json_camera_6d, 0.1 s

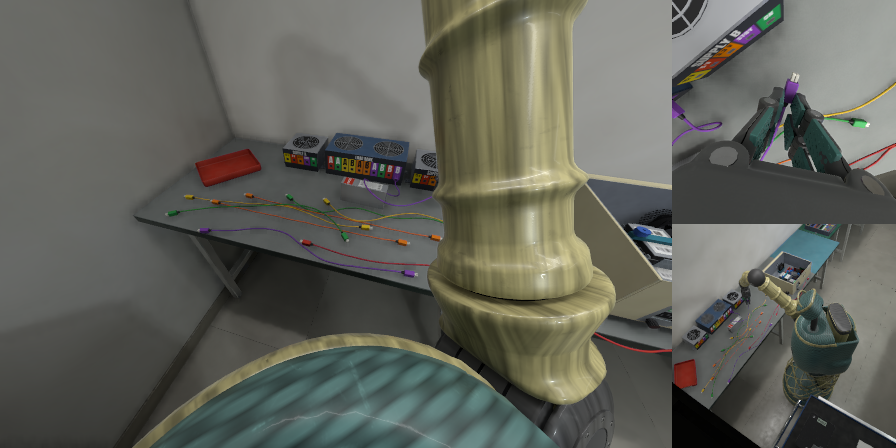R 349 -115 725, 0 69 73, 45 65 -62, 12. Base. Head -27 46. Camera 527, 0 -69 -72
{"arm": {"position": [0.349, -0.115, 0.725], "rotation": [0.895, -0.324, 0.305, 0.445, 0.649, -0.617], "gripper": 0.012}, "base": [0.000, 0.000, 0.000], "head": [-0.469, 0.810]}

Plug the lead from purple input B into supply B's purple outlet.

{"arm": {"position": [0.353, -0.121, 0.723], "rotation": [0.748, -0.460, 0.479, 0.664, 0.542, -0.516], "gripper": 0.000}, "base": [0.000, 0.000, 0.000], "head": [-0.466, 0.810]}
